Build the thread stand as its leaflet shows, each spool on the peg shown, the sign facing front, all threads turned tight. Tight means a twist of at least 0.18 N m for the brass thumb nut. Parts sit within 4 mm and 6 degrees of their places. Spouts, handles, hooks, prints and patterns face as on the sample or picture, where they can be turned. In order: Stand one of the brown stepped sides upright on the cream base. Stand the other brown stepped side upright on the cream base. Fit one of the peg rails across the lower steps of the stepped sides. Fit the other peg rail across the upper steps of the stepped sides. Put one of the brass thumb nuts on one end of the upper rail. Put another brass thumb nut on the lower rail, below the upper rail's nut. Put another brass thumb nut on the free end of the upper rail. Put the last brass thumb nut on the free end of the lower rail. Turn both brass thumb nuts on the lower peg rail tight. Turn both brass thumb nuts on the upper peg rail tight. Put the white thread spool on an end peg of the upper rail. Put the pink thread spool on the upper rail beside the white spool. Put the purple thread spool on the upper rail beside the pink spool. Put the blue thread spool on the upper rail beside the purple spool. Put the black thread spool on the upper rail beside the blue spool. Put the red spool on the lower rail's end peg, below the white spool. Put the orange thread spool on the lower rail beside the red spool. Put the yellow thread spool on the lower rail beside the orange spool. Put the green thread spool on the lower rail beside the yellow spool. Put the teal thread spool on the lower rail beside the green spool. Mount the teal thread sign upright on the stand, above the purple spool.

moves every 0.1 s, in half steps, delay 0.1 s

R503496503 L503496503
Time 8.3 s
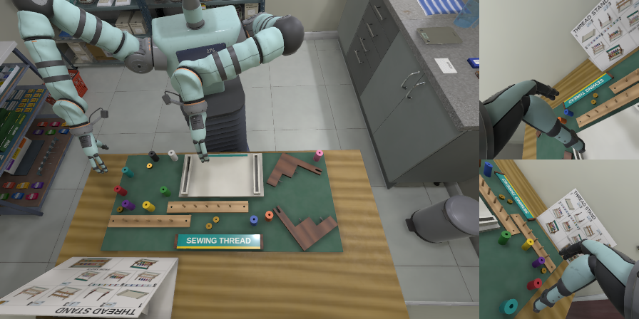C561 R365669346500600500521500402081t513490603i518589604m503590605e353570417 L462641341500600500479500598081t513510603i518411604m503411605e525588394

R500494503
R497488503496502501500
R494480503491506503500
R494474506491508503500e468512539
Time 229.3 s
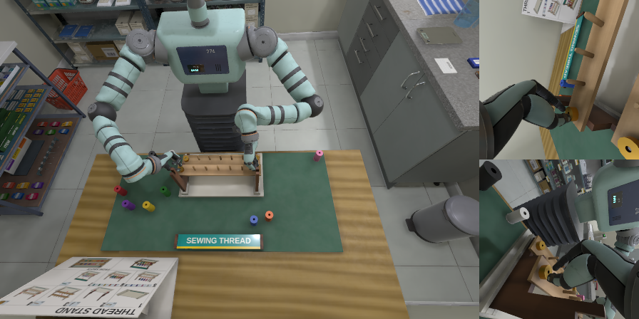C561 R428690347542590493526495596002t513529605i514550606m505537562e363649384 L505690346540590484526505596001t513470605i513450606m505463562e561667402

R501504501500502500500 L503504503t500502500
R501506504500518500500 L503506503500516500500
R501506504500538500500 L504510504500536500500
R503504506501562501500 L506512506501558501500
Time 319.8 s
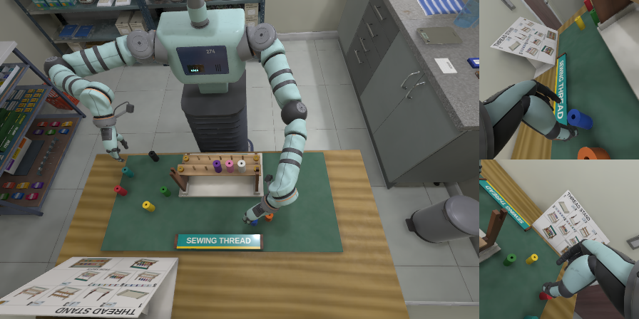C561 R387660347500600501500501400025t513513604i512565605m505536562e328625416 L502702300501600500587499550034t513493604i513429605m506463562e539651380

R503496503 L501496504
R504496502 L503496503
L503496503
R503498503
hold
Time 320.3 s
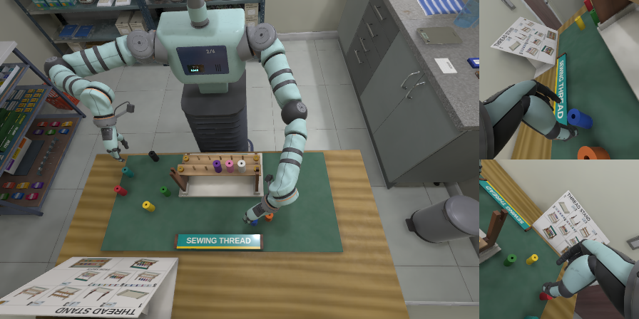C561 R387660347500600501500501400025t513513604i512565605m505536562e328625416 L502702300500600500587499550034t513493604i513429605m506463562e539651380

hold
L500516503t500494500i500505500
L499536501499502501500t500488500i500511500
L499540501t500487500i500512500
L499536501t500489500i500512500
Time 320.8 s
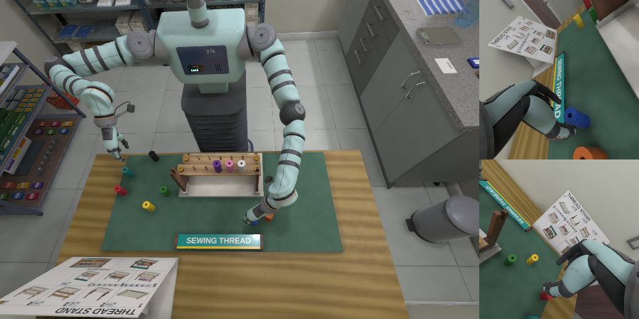C561 R388660347500600501500501400025t513513604i512565605m505536562e328625416 L502706300500600500587500549028t513488605i513433606m506463562e537653380

L501522501t500492500i500506500
L501508504t500502500i500502500
L501502504t500495498i501508498m500500499
Lt501488496i502515495m500500497
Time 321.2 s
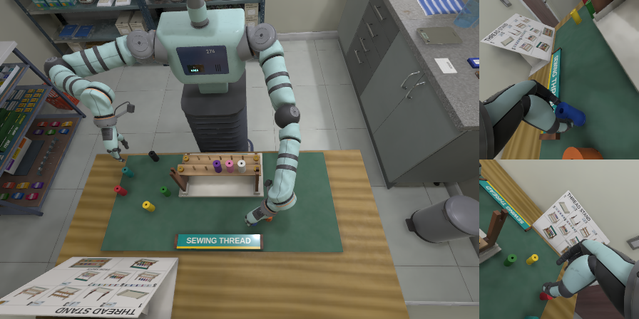C561 R387660347500600501500501400025t513513604i512565605m505536562e328625416 L501712299500600500587500549015t513480605i513441606m506463562e533655380

Lt502481495i503518494
Lm500500497
Lt501487497i502511497m500500497
Lt500492499i500507499
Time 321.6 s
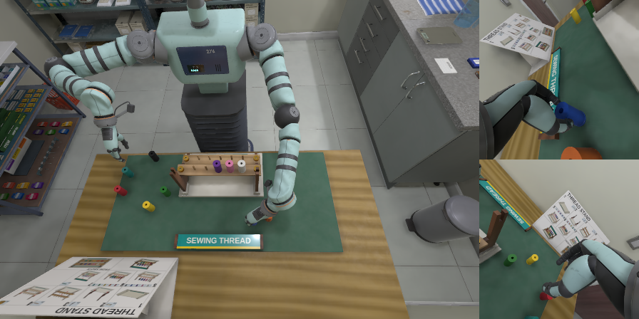C561 R388660347500600501500501400025t513513604i512565605m505536562e328625416 L502713299500600500587500549013t513479604i514444605m506463559e533655379

L501494504t500492498m500500497
L501476504
L503454506500498500500m500500498
L501430507i501509498m500500498
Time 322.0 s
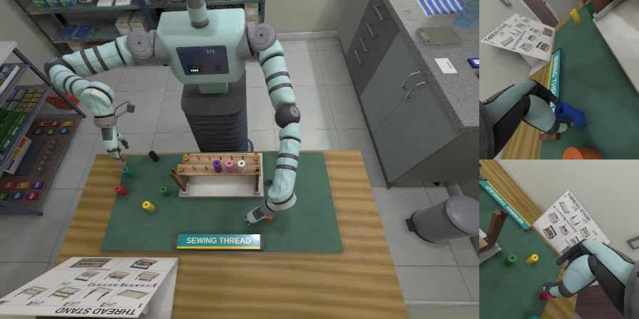C561 R387660347500600501500501400025t513513604i512565605m505536562e328625416 L501711299500600500587500549014t513479604i513443606m506463556e534654380

L494412508500496500500
L481402515500492500500t501491498i502511497m500500498
L470402521501488501500t501489497i502512496m500499498
L455410532501480501500t501487497i502514496
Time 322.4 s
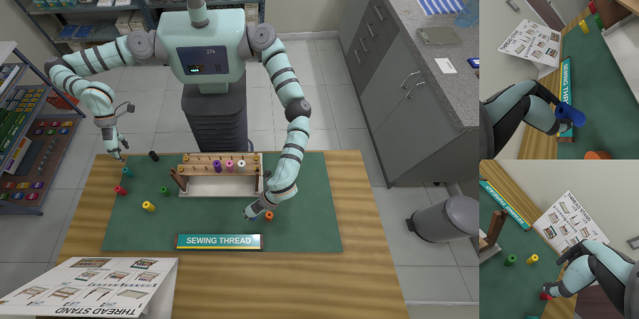C561 R388660347500600501500501400025t513513604i512565605m505536562e328625416 L500693301501600499585500553014t513479604i513443606m506463554e543648381

L441420540500474500500t501484496i502515495
L428440546501470501500t501482495i502517495
L418456550501466501500i502517494
L415468556501464501500t501482495
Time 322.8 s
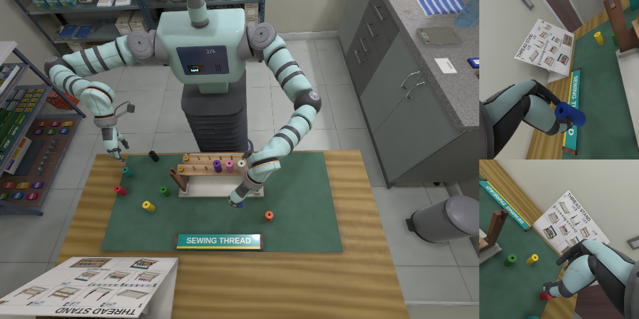C561 R388660347500600501500501400025t513513604i512565605m505536562e328625416 L487677309501600500574500568014t513479604i513444605m506462553e549641381

L417474560501462501500
L419478566501460501500
L426482573501460501500
L439488583501462501500
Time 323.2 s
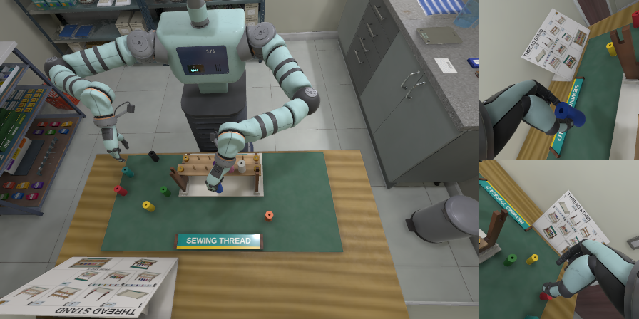C561 R387660347500600501500501400025t513513604i512565605m505536562e328625416 L468671322501600500551500586014t513479604i512444605m506462553e545634378

L450492589501464501500
L466498585501468501500
L480506572501474501500
L489514549501482501500
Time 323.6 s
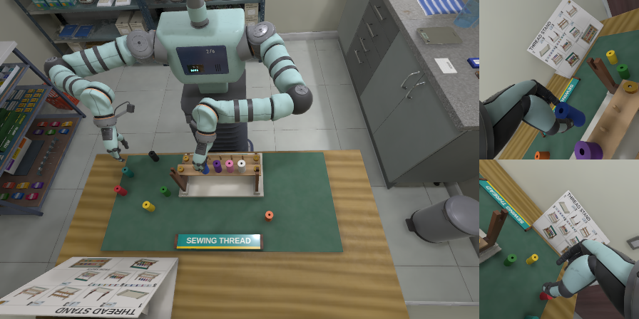C561 R387660347500600501500501400025t513513604i512565605m505536562e328625416 L457670340500600499527500596014t513479604i512444605m506462553e537629375

L495516527500490500500
L500510511t501484496i503514496
L501502504503500500500t500490498i501509498
Lt500492498i501507498
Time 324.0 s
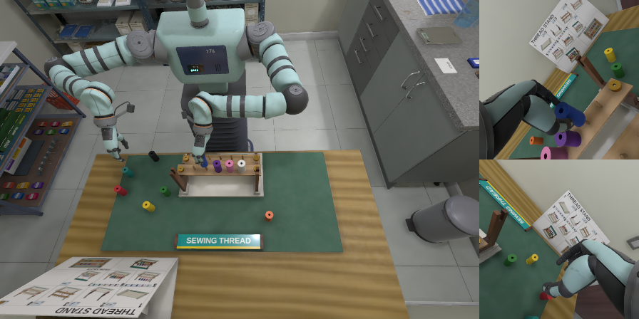C561 R387660347500600501500501400025t513513604i512565605m505536562e328625416 L455673347500600499518501598014t513479604i513444605m506462553e534628374

hold
hold
L504500502
L503504500
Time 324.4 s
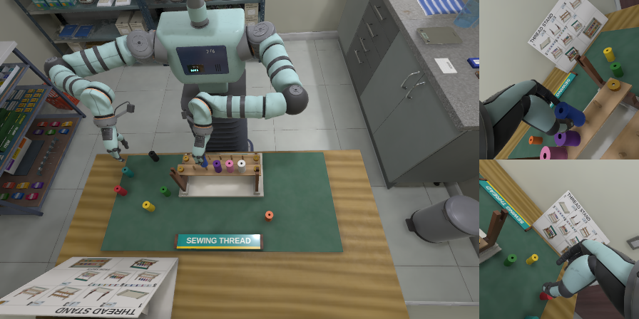C561 R387660347500600501500501400025t513513604i512565605m505536562e328625416 L455673347500600500518500598014t513480604i512443605m506462553e534628374

L503506500
L504506502
L503506503
L503508503
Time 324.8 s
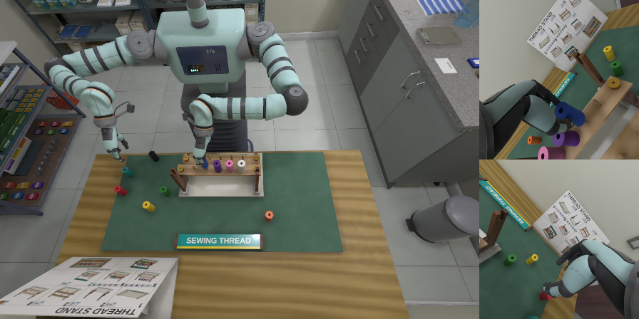C561 R387660347500600501500501400025t513513604i512565605m505536562e328625416 L455675347500600500518500598014t513480604i512443605m506462553e535629374

L503508503
L501508501
L501508501
L503506503
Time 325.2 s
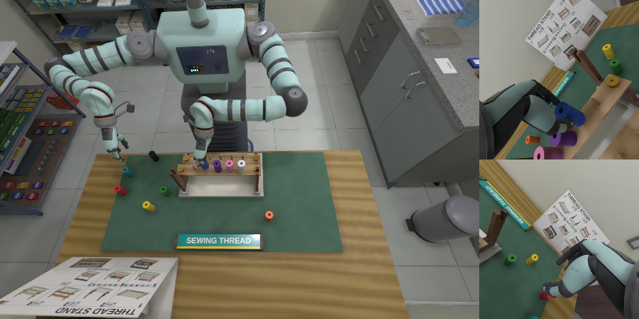C561 R387660347500600501500501400025t513513604i512565605m505536562e328625416 L455678347500600500518500598014t513480604i512443605m506462553e534631374

L503506503
L501508501
L501508501
L503508503
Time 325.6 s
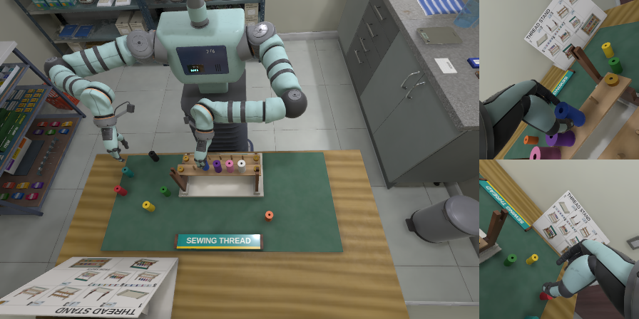C561 R387660347500600501500501400025t513513604i512565605m505536562e328625416 L455680347500600500518500598014t513480604i512443605m506462553e534633374

L503508503
L503508503
L501508501
L501506501
